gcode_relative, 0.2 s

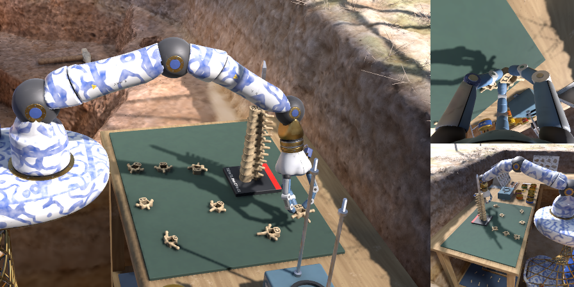R 688 -160 69, 7 -31 -95, 21 -93 31, 19, tips 0 -8 146, 19 11 146, -20 11 146. Base. Camera 47 -1475 1110, 25 82 -52, 96 -26 6

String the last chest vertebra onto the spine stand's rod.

G91 G1 X-14.3 Y6.8 Z46.9 A-0.1 B0.1 C12.6 S4.3
